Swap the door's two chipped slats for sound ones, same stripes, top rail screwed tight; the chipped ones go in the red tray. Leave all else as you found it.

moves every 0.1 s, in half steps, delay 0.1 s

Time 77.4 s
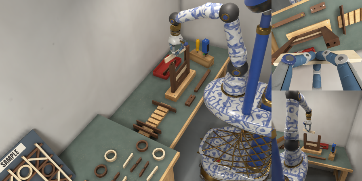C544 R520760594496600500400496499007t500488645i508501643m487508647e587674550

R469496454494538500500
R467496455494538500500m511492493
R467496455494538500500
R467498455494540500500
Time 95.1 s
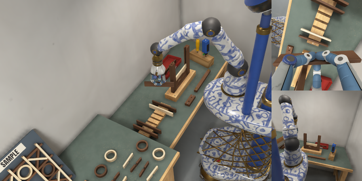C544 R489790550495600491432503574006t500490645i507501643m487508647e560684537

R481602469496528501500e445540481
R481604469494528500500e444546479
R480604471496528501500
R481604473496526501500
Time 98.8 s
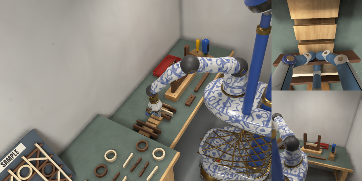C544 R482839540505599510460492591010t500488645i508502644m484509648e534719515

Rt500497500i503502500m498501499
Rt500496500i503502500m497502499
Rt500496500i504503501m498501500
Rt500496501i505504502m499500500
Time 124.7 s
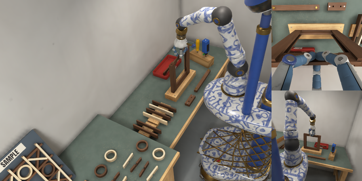C544 R531773608493600503410495457006t500490644i507501643m486508647e581675548

R498442501502500499500
R496452510
R490466523501500497500e480506499
R482480542e453516506
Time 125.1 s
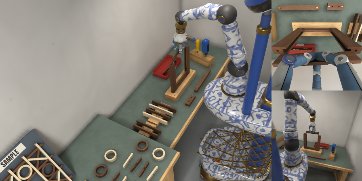C544 R530763610493600504410496457006t500490644i507501643m486508647e582675548

R474486558
R468490575
R464492588
R462502593
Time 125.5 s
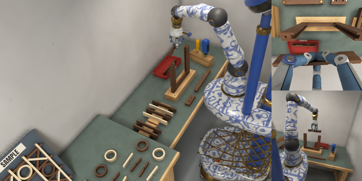C544 R524760623495600504410497457006t500490644i507501643m486508647e568681555

R463518590
R468544580501502502500
R473566567
R476582559
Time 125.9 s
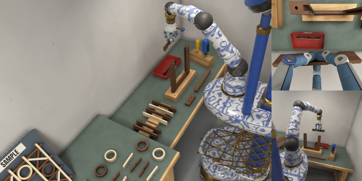C544 R517766640495600503410497457006t500490644i507501643m486508647e556693568

R479590554e460556546
R480592551e462560545
R481590549
R481590549
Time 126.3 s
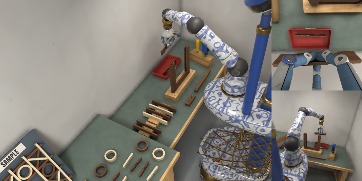C544 R512786653495600503410496457006t500490644i507501643m486508647e548706579

R481592549
R482584546
R484576541
R489558530
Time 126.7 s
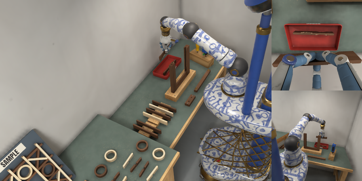C544 R509802661495600503410496457006t500490644i507501643m486508647e545720590

R491540521
R494518511t500503499i496502499m509493495
Rt500501499i498503500m507494496
hold
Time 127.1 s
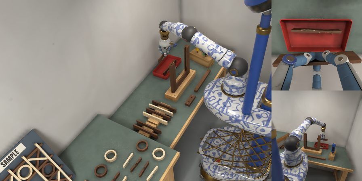C544 R507810665494600504410496457006t500490645i507501643m486508647e545725593

Ri498502500
R502502499m507495496
R502516499
R503534501501502502500
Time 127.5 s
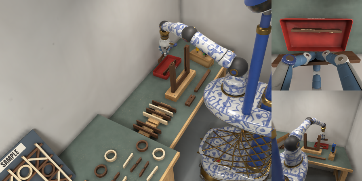C544 R507810665494600504410496458007t500489644i507501643m486508647e545726593

R504560500500504504500e493522503
R506576500500504504500
R506586500501504504500
R504586500501502504500t500503499i496501499m509494496
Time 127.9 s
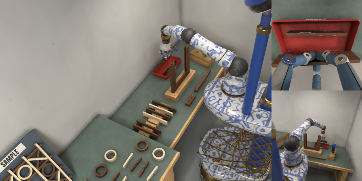C544 R508823665492600504409494460007t500489644i507501643m486508647e544732594

R502574499i495501498m510494495
R499558498t500504498i494500497m511493494
R499540498
R500524500t500501500i498502500m507495496
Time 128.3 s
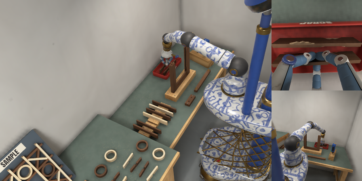C544 R508839665491599504409493460006t500490644i507501643m486508647e543739597

hold
R502502499
Rt500502499i497502499m508495496
hold
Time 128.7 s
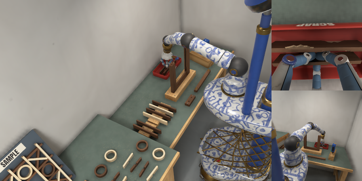C544 R508840665490599505409493460007t500489645i507501643m486508647e543739597

hold
Rt500501499i498501499m506496497
Rt500501500i499500500m502499499
Rt500499500i501500500m499500500
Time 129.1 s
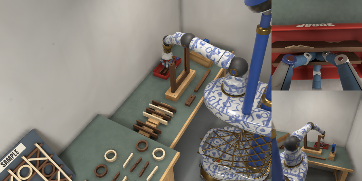C544 R508840665490599504409493460007t500489645i507501643m486508647e543739597

Rt500498500i501501500m499501500
Rt500497500i502501500m499501500
Rt500497500i503502500m498501499
Rt500497500i504502500m497501499
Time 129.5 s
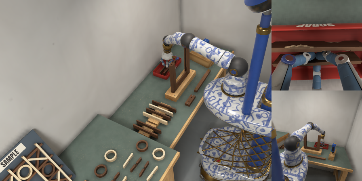C544 R508840665491599504409493460011t500487645i509502643m484510647e543739597

Ri503502501m497501500
R500496500t500496501i504504502m499500500
R500480500i505505503
R500460500t500495502i506506503m500500501
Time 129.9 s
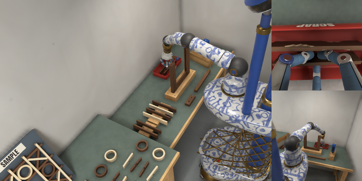C544 R508839665490599504409493460019t500483645i513506644m482510646e543738597

R500438500t500496501i505505502m499501500e499466487
R499428498500502500500t500496501i505504501m498501500
R492434486500506500500t500497500
R487448473500508500500
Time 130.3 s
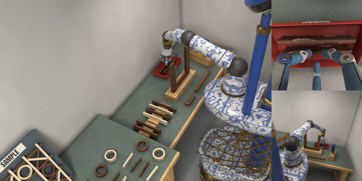C544 R508827665490599505408493461027t500479647i518510646m481511646e543730593

R479468454499512498500
R470486437497518499500
R462498421498524501500
R456498408500526500500e466474425
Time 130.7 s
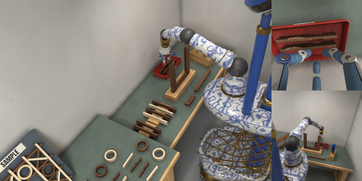C544 R503821654491599505404493471030t500477646i520511646m480511646e539723583

R456498401499528498500e464480417
R453500398499528498500
R453502400500530500500
R453500400500530500500
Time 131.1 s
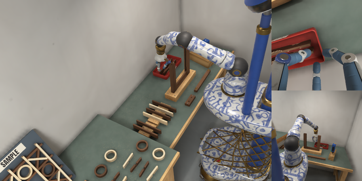C544 R493822633493599507401493491030t500477646i520511646m480511646e533719566

R455498399499528498500
R456500397499528498500e482502419
R464500396498530501500e488500416
R467500392498530501500
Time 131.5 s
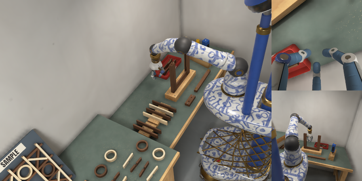C544 R484822612495600508401494513030t500477646i520511646m480511646e530718549

R472500393498528501500
R474500392499528498500
R473500390499530498500
R474500392498530501500e503510423
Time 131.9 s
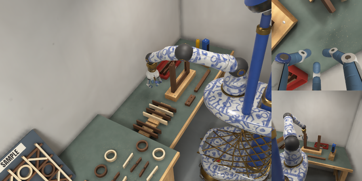C544 R479822589497600509406494534030t500477646i520511646m480511646e530718532

R474500394498528501500
R476500391498528501500
R474500392498530501500
R474500394498530501500
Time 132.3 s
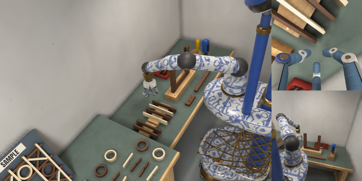C544 R473822566499600508415495553030t500477646i520511646m480511646e532720518

R474500394500530500500e510526440
R474498392500528500500e510528444
R474500392497528499500e510530451
R474500394498530501500
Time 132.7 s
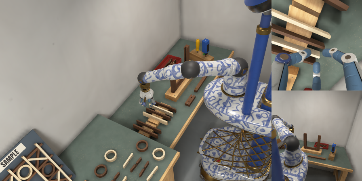C544 R468821544501600508428495569030t500477646i520511646m480511646e534726506

R474502392498530501500
R474500394498528501500
R477500401498526501500
R479504411498524501500
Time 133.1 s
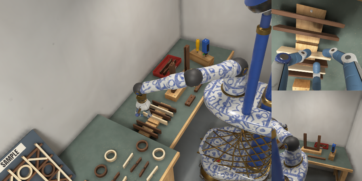C544 R463822521503600507444496583030t500477646i520511646m480511646e535732499

R484518429498520501500
R487532447498516501500
R492540469498510501500
R497538486
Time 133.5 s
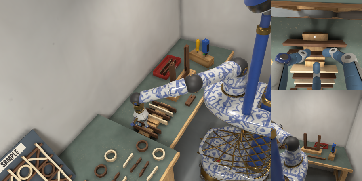C544 R460826508504600507456496590030t500477646i520511646m480511646e534739497

R499524498
hold
hold
hold
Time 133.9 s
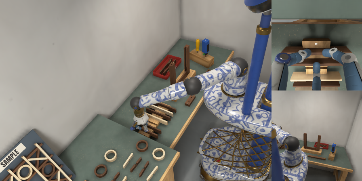C544 R460830507504600506457496590030t500477646i520511646m480511646e534741498

R500518500e500516496
R501536502t500502500i498499500m502499500
R501542502t500503499i497498499m504498499
R499534503t500502500i499499500m502499500
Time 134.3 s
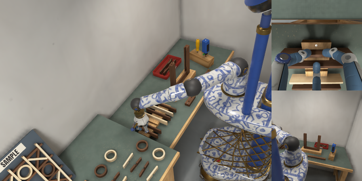C544 R460835507504600506457496590028t500478646i519511646m481511646e533745497

R501522502t500502499i497499499m503499499
Rt500504499i495497498m505497498
Rt500499501i500500501m499501501
Rt500500501i500500501m500500501
